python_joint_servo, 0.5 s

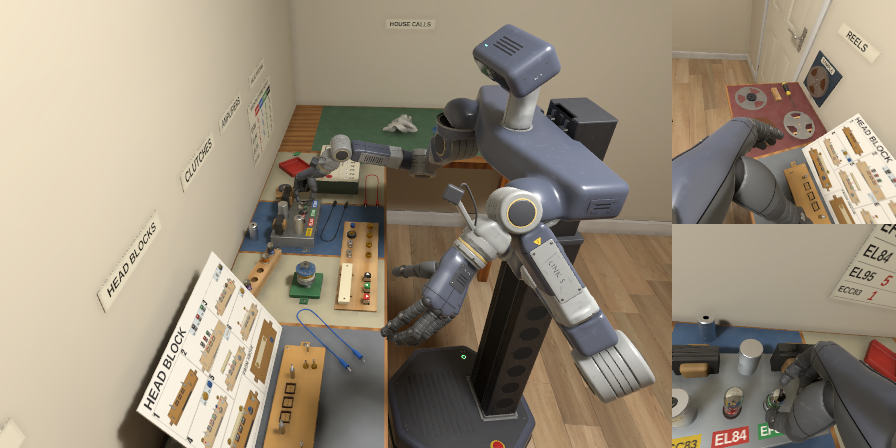R joints 80 51 -74 95 36 -69 49, 514 -419 93, 15 24 -96, 77 -64 -3, 20, tips 16 22 124, 16 71 126, 7 44 65, -10 42 58, -21 41 52. L joints 95 84 -35 122 80 -104 110, 376 394 418, 67 -37 -65, -28 -93 23, 96, tips 15 12 123, 21 -106 124, 4 -106 125, -13 -107 122, -28 -104 102. Torso joints 556. Base. Camera 514 922 972, -7 -80 -59, -100 9 -1
right.servo_j([1.401, 0.883, -1.298, 1.651, 0.633, -1.211, 0.860])
right.gripper.move(0.020)
right.move_thumb(0.016, 0.022, 0.124)
right.move_index(0.016, 0.071, 0.126)
right.move_middle(0.007, 0.044, 0.065)
right.move_ring(-0.010, 0.042, 0.058)
right.move_little(-0.021, 0.041, 0.052)
left.servo_j([1.664, 1.473, -0.602, 2.122, 1.400, -1.808, 1.917])
left.gripper.move(0.096)
left.move_thumb(0.015, 0.012, 0.123)
left.move_index(0.021, -0.106, 0.124)
left.move_middle(0.004, -0.106, 0.125)
left.move_ring(-0.013, -0.107, 0.122)
left.move_little(-0.028, -0.104, 0.102)
torso.move(0.556)
base.move(0.000, 0.000, 0.000)

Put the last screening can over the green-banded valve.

right.servo_j([1.230, 0.972, -1.193, 1.583, 0.664, -1.232, 0.986])
right.gripper.move(0.027)
right.move_thumb(0.016, 0.017, 0.124)
right.move_index(0.016, 0.075, 0.126)
right.move_middle(0.006, 0.044, 0.073)
right.move_ring(-0.010, 0.041, 0.065)
right.move_little(-0.021, 0.039, 0.059)
left.servo_j([1.664, 1.472, -0.604, 2.123, 1.398, -1.807, 1.917])
